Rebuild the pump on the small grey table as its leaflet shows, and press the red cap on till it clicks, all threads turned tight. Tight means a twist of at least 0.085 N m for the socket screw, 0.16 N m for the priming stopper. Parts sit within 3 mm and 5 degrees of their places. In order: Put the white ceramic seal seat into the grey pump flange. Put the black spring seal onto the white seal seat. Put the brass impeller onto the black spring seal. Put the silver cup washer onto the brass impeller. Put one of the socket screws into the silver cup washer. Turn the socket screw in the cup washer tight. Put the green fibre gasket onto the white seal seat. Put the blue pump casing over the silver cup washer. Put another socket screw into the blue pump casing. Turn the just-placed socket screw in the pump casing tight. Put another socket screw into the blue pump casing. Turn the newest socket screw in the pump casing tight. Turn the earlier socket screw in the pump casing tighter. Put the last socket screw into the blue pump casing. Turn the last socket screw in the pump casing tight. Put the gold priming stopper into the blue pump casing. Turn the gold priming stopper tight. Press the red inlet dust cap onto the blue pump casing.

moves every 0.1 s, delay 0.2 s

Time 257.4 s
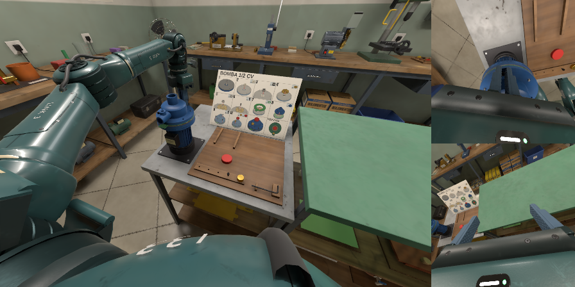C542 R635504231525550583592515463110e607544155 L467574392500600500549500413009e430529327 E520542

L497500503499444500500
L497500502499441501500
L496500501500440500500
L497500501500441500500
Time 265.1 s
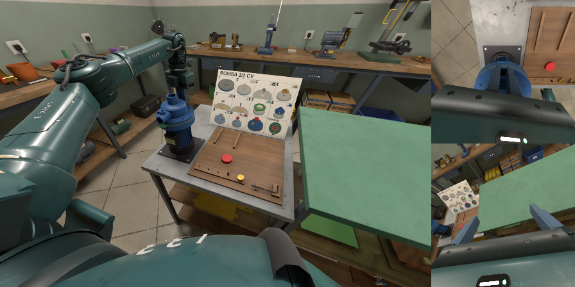C542 R634503231525550583592515463110e607544155 L466574393501600499583499444014e431529327 E520542

L497500500500452501500
L497500499500445500500
L498500499500451500486
L499500499500472500500
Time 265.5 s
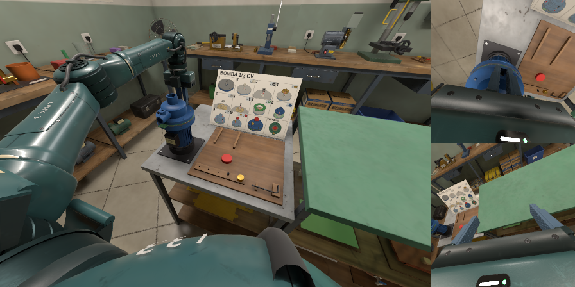C542 R635503231525550583592515463110e607544155 L465574393500600499600500491014e430529327 E520542

hold
L500500500
hold
hold
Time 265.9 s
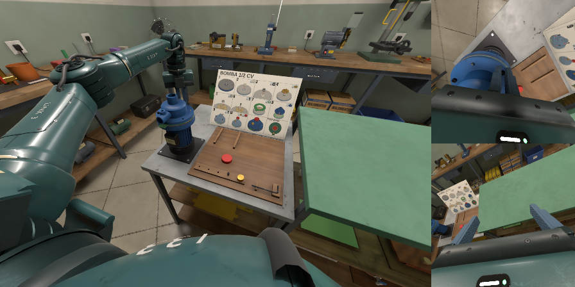C542 R634503231525550583592515463110e607544155 L465574393501600499596499526009e429529327 E520542

L501500500500515500500
L501500500500530500500
L501500500500536500500
L501500500500536500500
L501500500500536500500
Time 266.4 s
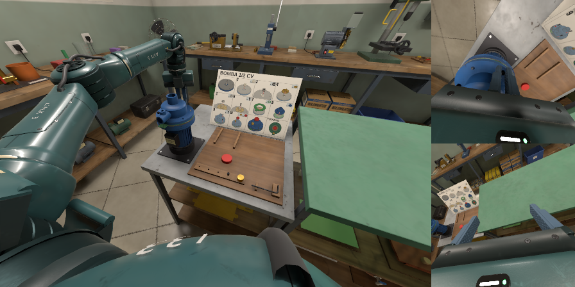C542 R634503231525550583592515463110e607544155 L465574393500600499600499497009e429529327 E520542

L501500500500536499500
L501500499500535499500
L501500499501534500500
L501500499501526500500
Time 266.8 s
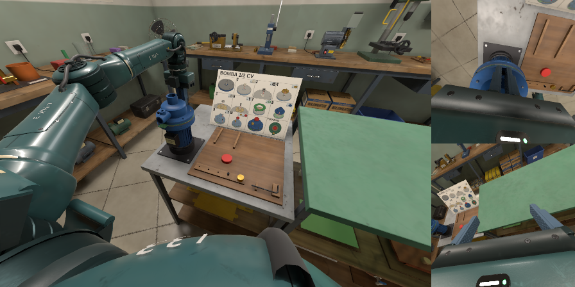C542 R634503231525550583592515463110e607544155 L466574393501600499587499451009e430529327 E520542

L501500499500517500500
L501500500499513500500
L501500500500512500500
L501500500500512500500
